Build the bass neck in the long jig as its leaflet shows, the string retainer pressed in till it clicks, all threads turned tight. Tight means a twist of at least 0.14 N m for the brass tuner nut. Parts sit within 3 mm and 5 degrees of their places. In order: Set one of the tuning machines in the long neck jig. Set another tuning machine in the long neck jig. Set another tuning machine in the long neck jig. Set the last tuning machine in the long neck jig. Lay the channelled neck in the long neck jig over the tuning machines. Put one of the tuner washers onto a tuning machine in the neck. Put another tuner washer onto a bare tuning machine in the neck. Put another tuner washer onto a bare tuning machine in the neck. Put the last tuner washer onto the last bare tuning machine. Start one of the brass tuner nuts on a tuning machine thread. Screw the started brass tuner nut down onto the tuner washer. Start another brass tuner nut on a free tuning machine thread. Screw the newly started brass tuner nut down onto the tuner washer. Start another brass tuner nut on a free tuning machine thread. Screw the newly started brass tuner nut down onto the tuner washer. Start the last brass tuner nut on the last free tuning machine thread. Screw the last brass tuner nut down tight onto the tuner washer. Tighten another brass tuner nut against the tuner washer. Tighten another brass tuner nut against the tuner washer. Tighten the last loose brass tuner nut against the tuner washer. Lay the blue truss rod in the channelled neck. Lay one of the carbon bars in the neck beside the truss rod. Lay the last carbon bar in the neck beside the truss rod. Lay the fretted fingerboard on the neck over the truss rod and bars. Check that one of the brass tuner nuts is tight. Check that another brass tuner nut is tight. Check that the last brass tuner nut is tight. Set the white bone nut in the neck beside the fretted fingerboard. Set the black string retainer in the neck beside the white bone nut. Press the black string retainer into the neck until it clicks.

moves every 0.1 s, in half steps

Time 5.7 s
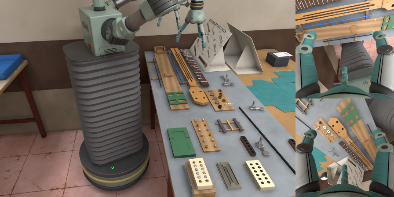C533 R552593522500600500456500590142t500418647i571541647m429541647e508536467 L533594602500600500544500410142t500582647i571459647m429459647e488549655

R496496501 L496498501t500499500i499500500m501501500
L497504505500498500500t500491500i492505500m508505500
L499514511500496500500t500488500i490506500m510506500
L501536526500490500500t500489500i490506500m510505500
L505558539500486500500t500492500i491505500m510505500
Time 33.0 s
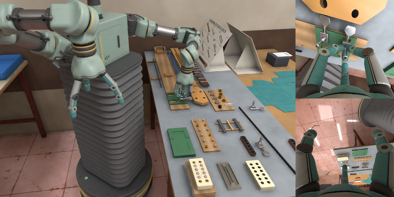C533 R453593391500600500555500583142t500418647i571541647m429541647e383536400 L540663506493599508576510436008t500512646i510495646m489494646e557604571

L500510503502502493500
L500508503
L501504502
hold
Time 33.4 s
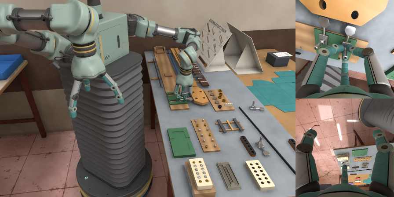C533 R453593391500600500555500583142t500418647i571541647m429541647e383536400 L541665507496600509576509435008t500512646i510495646m489494646e557605570

L503498500
L503498500
L503498500497500497500
L498500501495500494500
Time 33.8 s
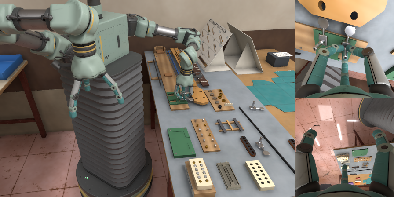C533 R453593391500600500555500583142t500418647i571541647m429541647e383536400 L541666506496600509576509435008t500512646i510495646m489494646e557605570

L497502505492500491500
L495504507491500492500
L495504507491500492500
L495502507491500492500
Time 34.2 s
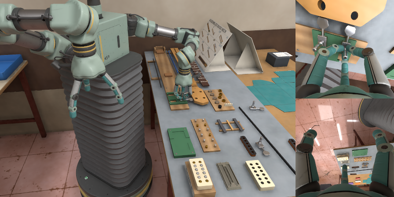C533 R453593391500600500555500583142t500418647i571541647m429541647e383536400 L541666507501600504576502435008t500512646i510495646m489494646e556606573

L495502504
L497504505t500493496i490506494m508505495
Lt500497499i497502498m503502499
Lt500501500i501500500m499500500
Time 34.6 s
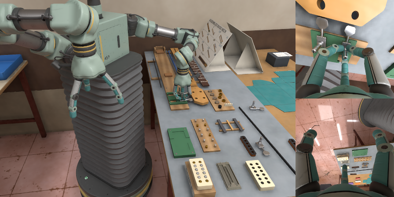C533 R453593391500600500555500583142t500418647i571541647m429541647e383536400 L540667507504600501576498435009t500513646i510495646m489494646e556607574

Lt500502500i502499500m498499500
Lt500503500i502498500m497498500
Lt500504500i503498500m497498500
Lt500504500i505497500m495497500
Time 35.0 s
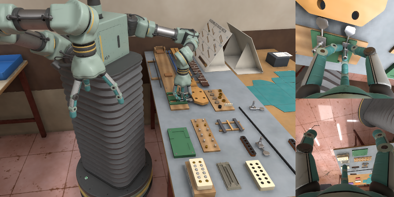C533 R453593391500600500555500583142t500418647i571541647m429541647e383536400 L540667507504600501576498435016t500517646i513493646m486492646e556607574

Lt500503500m495496501
L498498501i503498500m495496501
Lm498498501
Lm501500500
Lt500501500m501501500
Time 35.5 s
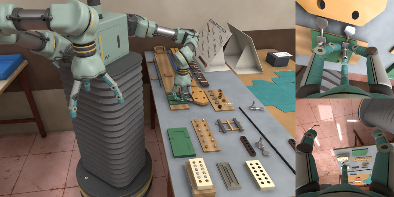C533 R453593391500600500555500583142t500418647i571541647m429541647e383536400 L540667507504600501576498435024t500519646i517490646m482489647e556607574

Lm501501500
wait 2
L498488501
L500476503
L500460503
L502452506
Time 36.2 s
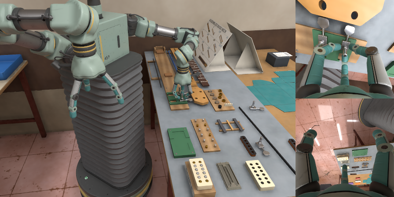C533 R453593391500600500555500583142t500418647i571541647m429541647e383536400 L540665507504600501576498435024t500520646i517490646m482490647e556605574

L515442517500496500500
L532438533500490500500
L563438559498482501500
L586446582498476501500
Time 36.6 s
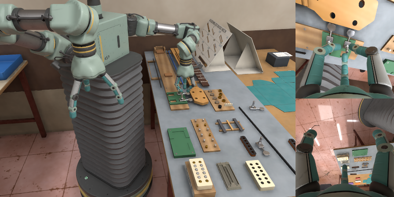C533 R453593391500600500555500583142t500418647i571541647m429541647e383536400 L545655511504600501579498438024t500520646i517490646m482490647e557598580

L603458599498470501500
L608466605498470501500
L612474606498468501500
L612480606498468501500
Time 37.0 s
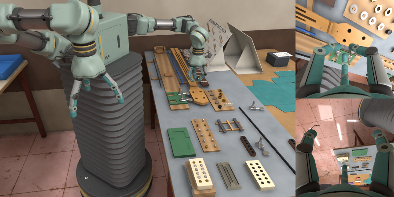C533 R453593391500600500555500583142t500418647i571541647m429541647e383536400 L564648528502600501588498453024t500520646i517490646m482490647e553593597

L612484606500468500500
L614486605500468500500
L614490605500468500500
L611496605500468500500
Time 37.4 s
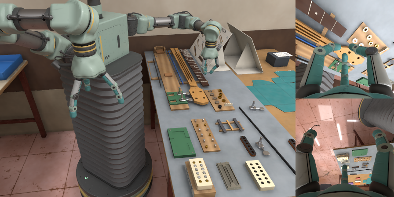C533 R453593391500600500555500583142t500418647i571541647m429541647e383536400 L583646546501600501596499471024t500520646i517490646m482490647e549590607

L602502597500472500500
L587508583499476498500
L561512561499482498500
L540512539
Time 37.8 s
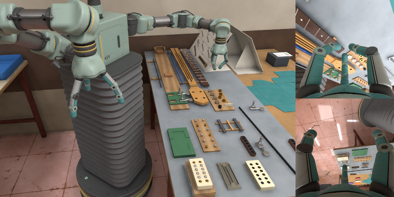C533 R453593391500600500555500583142t500418647i571541647m429541647e383536400 L600648561500600500599500486024t500520646i517490646m482490647e548589609

L517508520502494499500
hold
L498500501
hold
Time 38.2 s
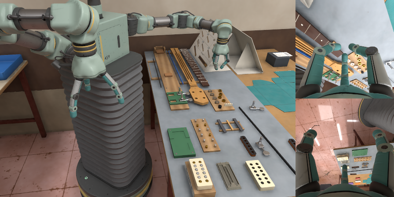C533 R453593391500600500555500583142t500418647i571541647m429541647e383536400 L602649563501600500599500489024t500520646i517490646m482490647e548590609

hold
hold
hold
L496496498
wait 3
B501499499
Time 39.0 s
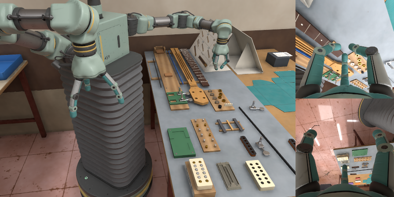C533 R453593391500600500555500583142t500418647i571541647m429541647e383536400 L602649563501600500599499489024t500520646i517490646m482490647e548590609

B506495495
B515487486
B526476476
B536467467
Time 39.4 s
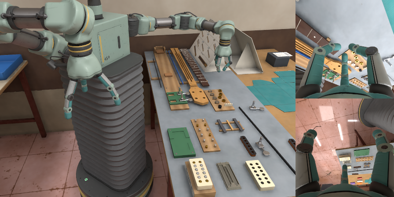C533 R451592388500600499557501582142t500418647i571541647m429541647e381536395 L604649556501600500599499486024t500520646i517490646m482490647e553590598

B543460460
B547456456
L497496500 B548454455
B546457458
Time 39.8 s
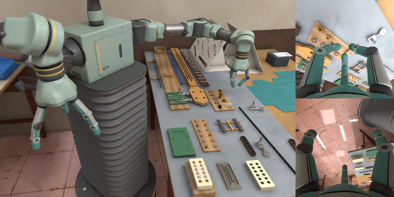C533 R441593360500600501566500575142t500418647i571541647m429541647e371536377 L611649511501600501597500475024t500520646i517490646m482490647e565590559

B541462462
B533470469
B523478477
B512489488
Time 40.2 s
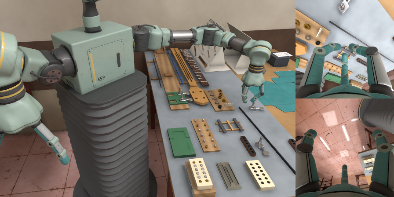C533 R428593338500600501574499568142t500418647i571541647m429541647e361536365 L613649469501600501594499465024t500520646i517490646m482490647e572590529

hold
hold
hold
hold
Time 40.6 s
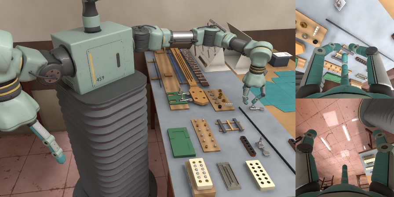C533 R427592340500600500574500567142t500418647i571541647m429541647e361536365 L613649469501600500594499465024t500520646i517490646m482490647e572590527

hold
hold
hold
hold
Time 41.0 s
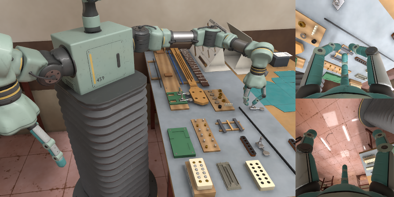C533 R427593338500600500574500567142t500418647i571541647m429541647e362536364 L613649468501600500593499464024t500520646i517490646m482490647e572590526

hold
hold
hold
hold
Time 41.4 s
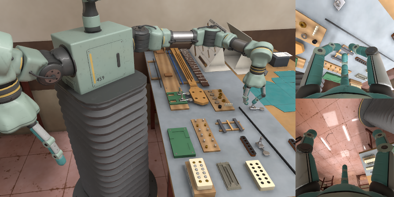C533 R427593338500600500574500567142t500418647i571541647m429541647e361536364 L613649468501600500594499465024t500520646i517490646m482490647e572590526

L502492506500498500500
L509486516
L527488537500492500500
L545498557500490500500
